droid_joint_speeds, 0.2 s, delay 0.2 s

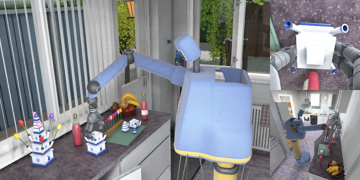R joints 108 21 -115 101 -68 13 100, 761 -32 1074, 1 0 -100, 35 94 1, 67, tips 0 -45 176, 15 44 178, -15 44 178. Torso joints 817. Base. Camera -47 1626 1950, 27 -92 -29, -96 -27 -5

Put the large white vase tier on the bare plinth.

[0.00, 0.00, 0.00, 0.00, 0.00, 0.00, 0.00, 0.64, 0.000, -0.078, 0.015, 0.000, 0.068, 0.010, 0.000, 0.068, 0.010, 0.001, 0.000, 0.000, 0.00]
